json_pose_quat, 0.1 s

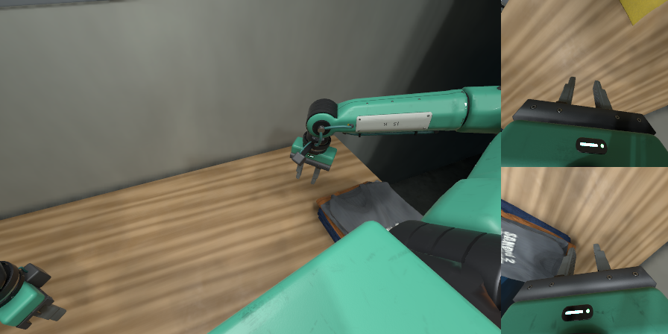R 411 -420 1021, 0 0 -100, 87 50 0, 36. L 422 244 1009, 0 0 -100, 86 51 0, 36. Base. Head -32 46. Camera 124 -44 1522, 59 -36 -72, -52 -85 0
{"right": {"position": [0.411, -0.420, 1.021], "rotation": [0.000, -0.500, -0.866, 0.000], "gripper": 0.036}, "left": {"position": [0.422, 0.244, 1.009], "rotation": [0.001, 0.493, 0.870, 0.000], "gripper": 0.036}, "base": [0.000, 0.000, 0.000], "head": [-0.551, 0.800]}

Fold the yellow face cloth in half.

{"right": {"position": [0.411, -0.420, 1.022], "rotation": [-0.001, -0.500, -0.866, 0.000]}, "left": {"position": [0.421, 0.244, 1.009]}, "base": [0.004, 0.020, 0.130]}
